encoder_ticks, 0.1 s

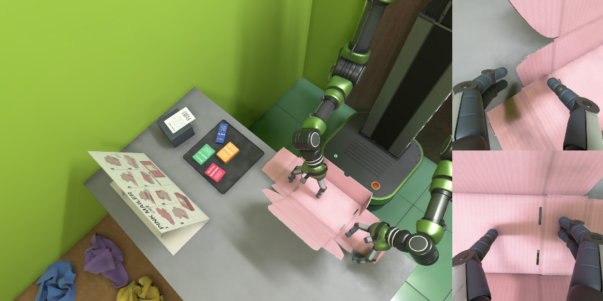R joints -12 15 83 37 -79 87, 606 -47 21, 32 1 -95, 13 -99 3, 100, tips 0 -59 146, 12 58 147, -12 58 147. L joints 14 24 67 53 -100 33, 669 218 42, 51 -34 -79, -55 -84 1, 66, tips 0 42 146, 12 -41 147, -12 -41 147. Torso joints 654. Base. Camera 1033 159 1304, -23 -38 -90, -71 70 -12
1908,2216,2996,2473,1144,3039,100,0,-59,146,12,58,147,-12,58,147,2213,2323,2806,2649,915,2429,66,0,42,146,12,-41,147,-12,-41,147,654,0,0,2048

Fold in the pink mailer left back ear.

1905,2217,2969,2469,1161,3027,103,0,-64,145,12,58,147,-12,54,148,2186,2337,2771,2644,949,2428,66,0,42,146,12,-41,147,-12,-41,147,653,0,0,2048
